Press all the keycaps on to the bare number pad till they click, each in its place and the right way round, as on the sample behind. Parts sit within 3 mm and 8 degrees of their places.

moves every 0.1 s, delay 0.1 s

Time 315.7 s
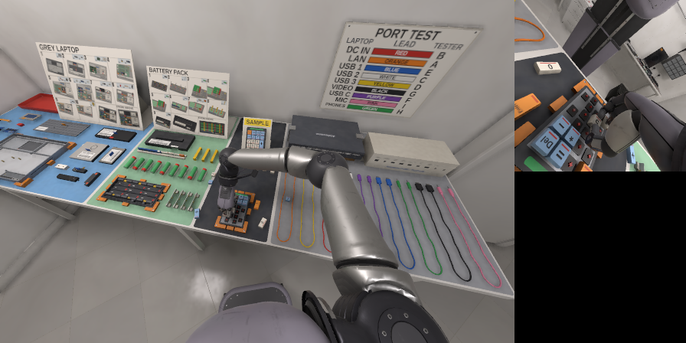C552 R475641316500600500480500402006t515525591i516551592m506536557r492535550e539574309 E492552

R499500499t500503499i500497499m500500499
R499500499501500499500t500501500i500499500
R499496499505500499500t500499500i500501500m500500501
R499491500509500498500t500497500i500502500m500500501
R499490505511500498500t500496501i500504500
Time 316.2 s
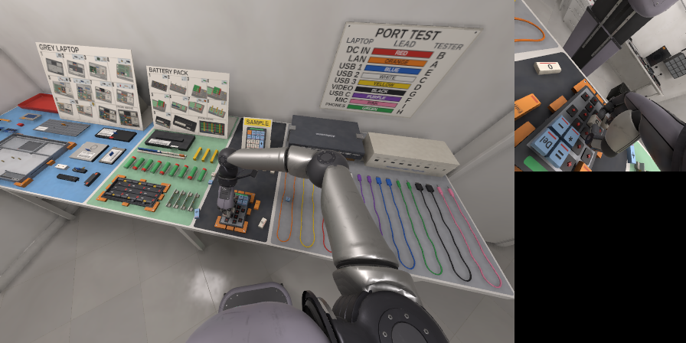C552 R475641316501600503480503402007t515524591i515551592m506536557r492535550e539573309 E492552

R498492511511500498500t499496500i499507500m500500501r500500501
R498495510508500498500t499499500m500500503r500499503
Ri499503499m500500504r500499504
R499499501m500500504
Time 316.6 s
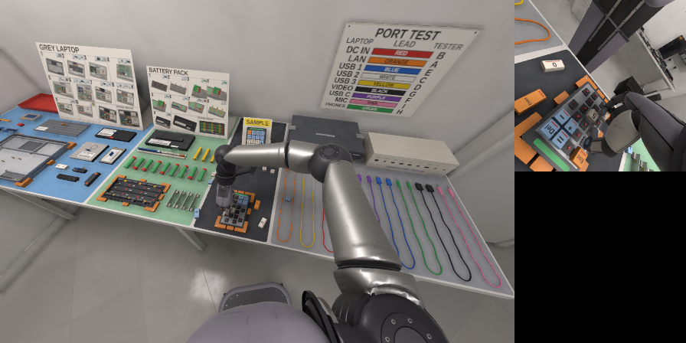C552 R475638320503599515480515403014t514521591i515558592m506536559r492534552e539568309 E492552

Rr500500502
hold
R500500500r500500501
R502501502500500501500
R505502504
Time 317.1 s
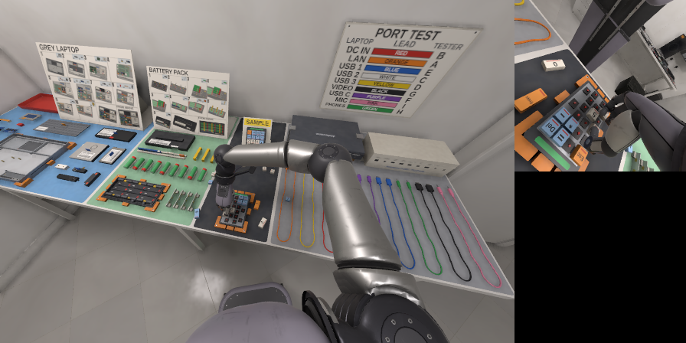C552 R475638320504599516480516403013t514521591i514558591m506536562r492534555e539568309 E492552

R504503504
R502503502500501500500
R500504500
R500505499
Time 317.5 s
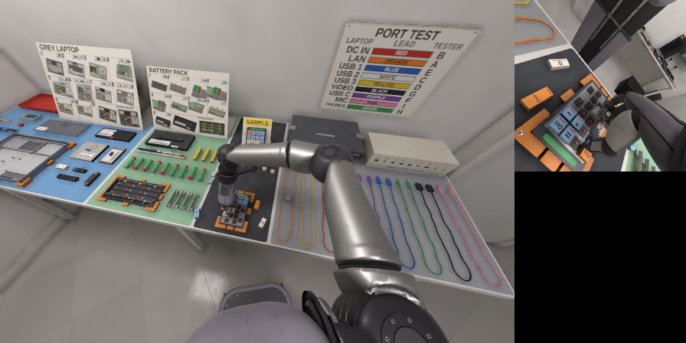C552 R476639321503599515480516403013t514521591i514558591m506536562r492534555e540569309 E492552

R500506499
R500508500
R500510500
R500512501i499502503
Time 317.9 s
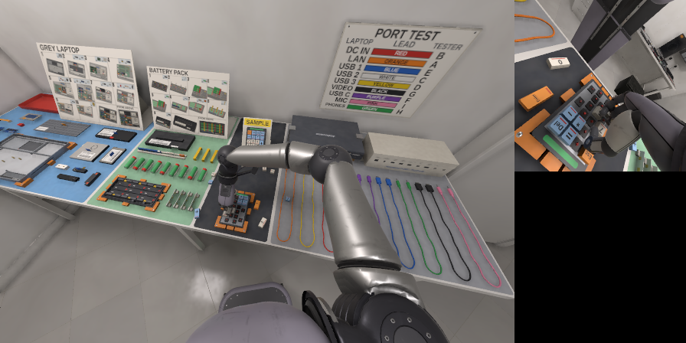C552 R476641322503599515479515403012t514521591i515556589m506536562r492534555e539569310 E492552

R500512501
Ri499504506
Ri498506507
Ri498508508
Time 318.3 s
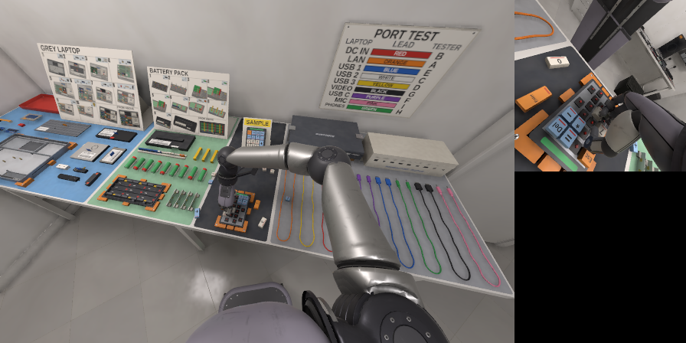C552 R476641322503599514479515403011t514521591i515553587m506536562r492534555e539570310 E492552

Ri498509508
R501508503t500496500i497514508
R501500504499500500500t498490500i496524506
R501492503497500501500t498491500i496526506
R500486502491500502500i496526503
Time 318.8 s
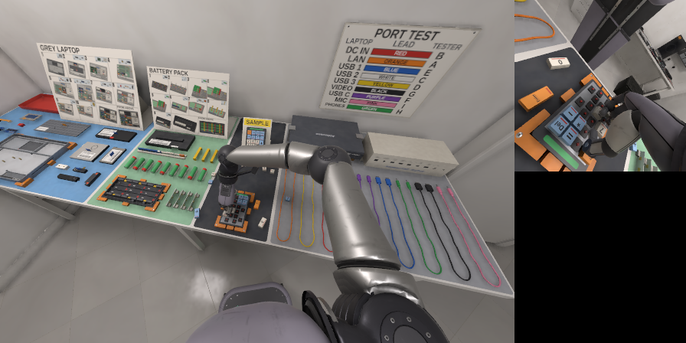C552 R476640322502599513479513403020t513515591i514561591m506536562r492534555e539570310 E492552

R501484500488500503500i498519500
R509487501490500502500i500499498
R521494502495501501500t500499500i502489498e518504499
R541505504498503500500t501499500i502487499
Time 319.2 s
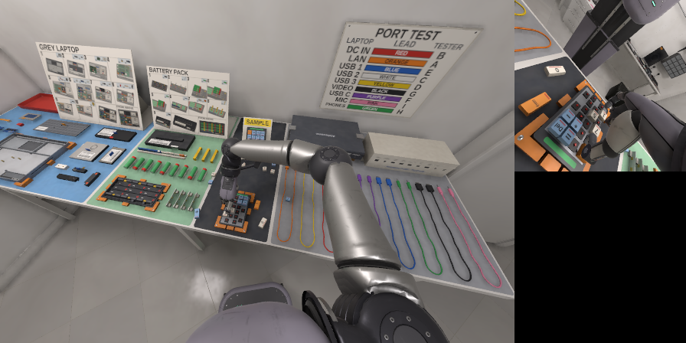C552 R478636322500600501479501402033t512512591i511579593m506536562r492534555e540570309 E492552

R555514504499504500500i501492499
R551518504500504500500
R535518502
R517515501
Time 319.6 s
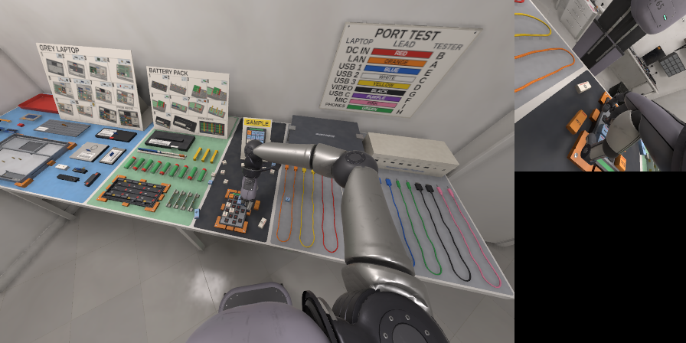C552 R495641323499600500474500403029t513511591i513568592m506536562r492534555e553572307 E492552

R506512500
R501507499
hold
hold
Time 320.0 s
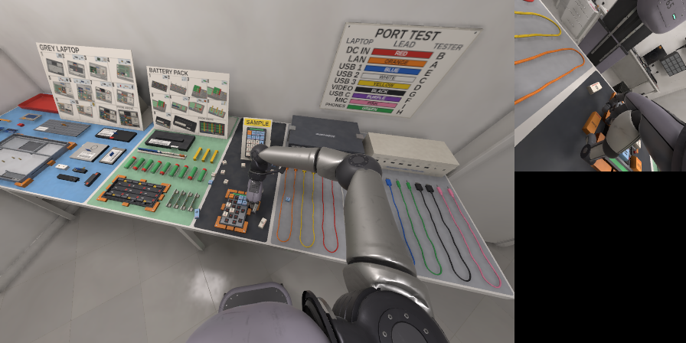C552 R499645324499600500474500403029t513511591i513568592m506536562r492534555e556573306 E492552

hold
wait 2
R499503500500501499500t501506500i501495500
R498505500
R499506500i500495500
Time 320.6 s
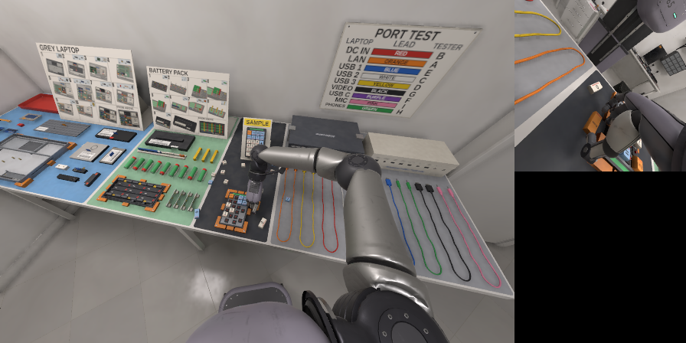C552 R498645324500600500474500403027t513512591i513567592m506536562r492534555e556574307 E492552

Ri500495500
Ri501495500
R499500499t499498500i500499500
Rt499500499i500498499m500500499r500500499
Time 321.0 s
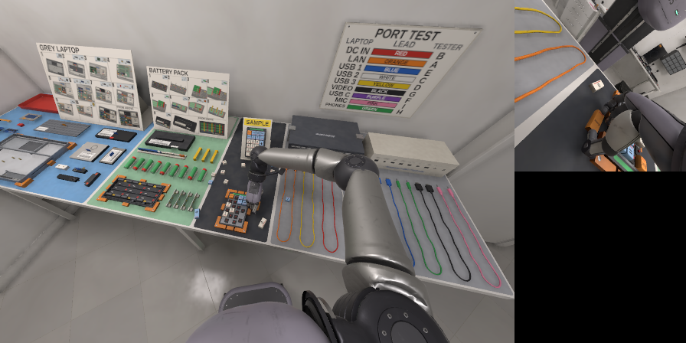C552 R498647324500600500473500404020t514516591i514561592m506536562r492534555e555574307 E492552

R499499499m500500497r500500498
R499493499t500504499i500496499
R498486498m500500497r500500498
R493476492500499500500m500500497r500500498e503491500
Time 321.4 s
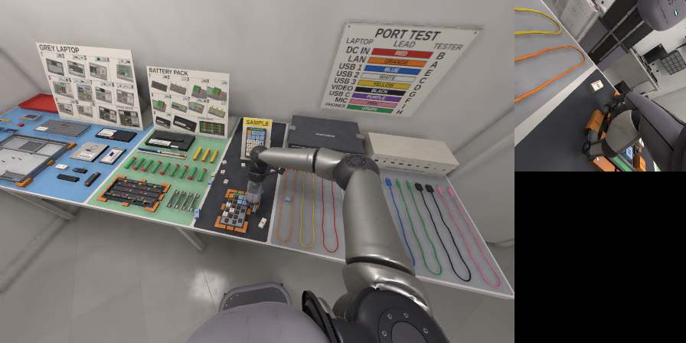C552 R498646324500600500473500404020t513516590i514561591m506536559r492534554e555574307 E492552

R485471483t501503499r500500498
R471475469500498500500r500500498
R462485458500497500500m500501499
R464497461
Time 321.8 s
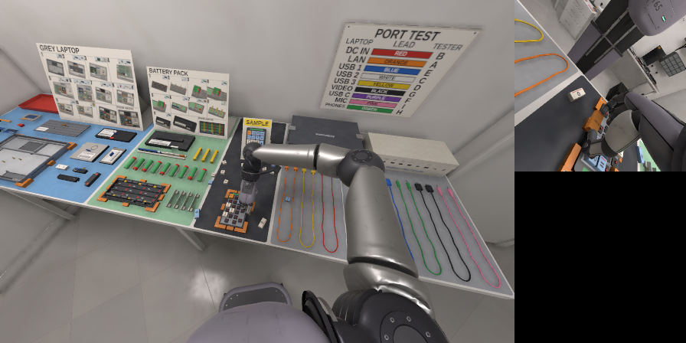C552 R491637317500600500475500403020t514516591i514561592m506536557r492534551e556570307 E492552

R475505472500498500500r499501499
R487507485
hold
hold
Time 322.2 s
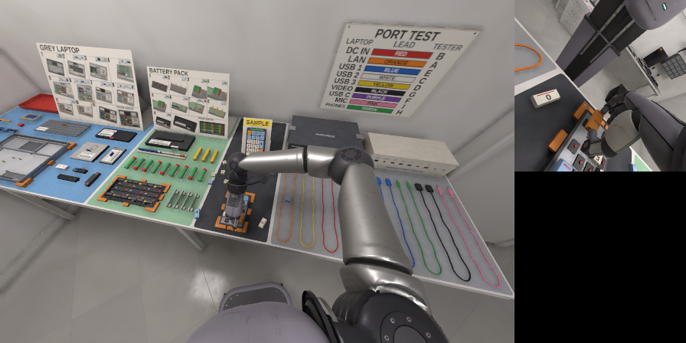C552 R483638308500600500477500403020t514516591i514561592m506537556r491535550e551570308 E492552

hold
R500503500500499500500
R500506500500497501500
R500507500
R499506499
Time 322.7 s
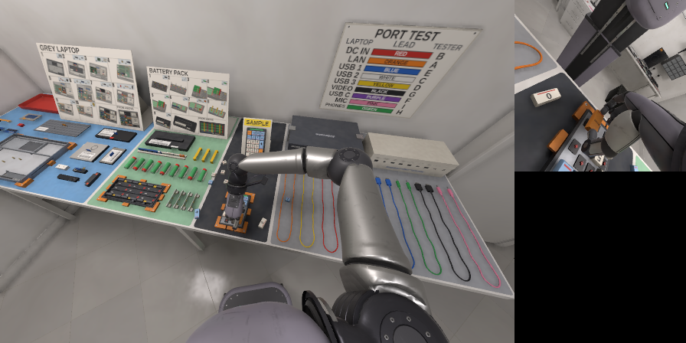C552 R483639307500600500479500402020t514516591i514561592m506537556r491535550e550570308 E492552

R499505499
R499504499
Re500505500
R500501499
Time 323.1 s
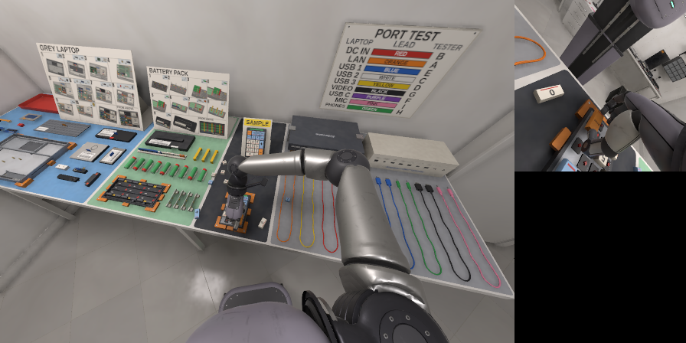C552 R483641307499600500480500402020t514516591i514561592m506537556r491535550e549572308 E492552

hold
hold
hold
R499500499t499502500
R499500499501500499500t500501500i500499500
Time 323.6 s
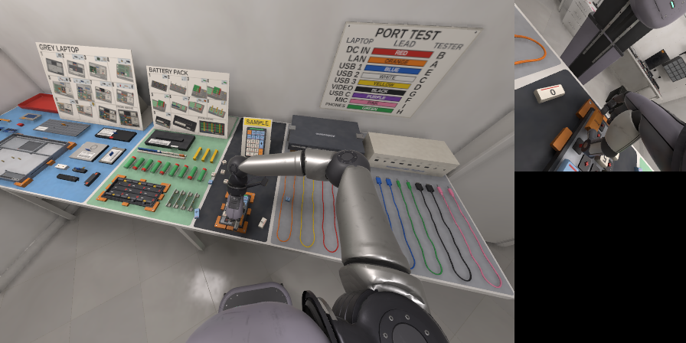C552 R483641307499600500480500402020t515516591i514561592m506537556r491535550e550572308 E492552

R499496499504500499500t500499500i500501500
R499491500508500498500t500498500i500503500
R498489505511500498500t499496500i499504500
R498491510512500498500t499495500i499505500
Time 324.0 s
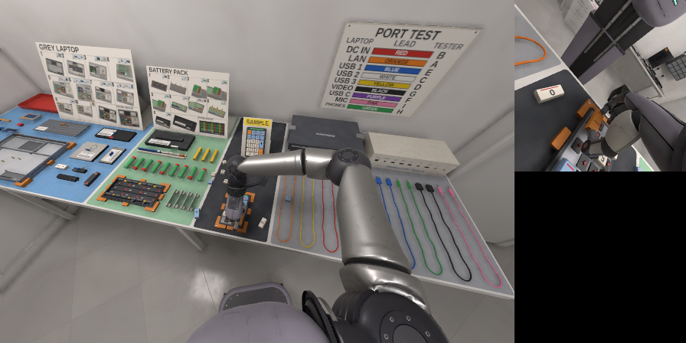C552 R483640307501600504480504402021t514515591i514562592m506537556r491535550e550570308 E492552

R498495509508500498500t499497500m500499503r500499503
R498498505504500499500m500499504r500499504
Rm500500505r500499504
Rr500500503
